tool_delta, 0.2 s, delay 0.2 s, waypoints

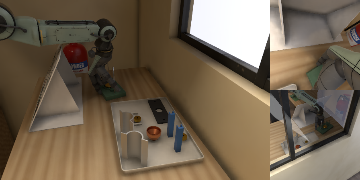R -126 439 785, 38 91 -20, -73 42 55, 77, tips 20 -13 148, 16 113 150, 7 53 89, -13 49 80. Camera 1289, 0 49 87, 100 0 0

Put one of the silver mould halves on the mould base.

R501499486501500502498t500500500i500496501m500500501r500500500
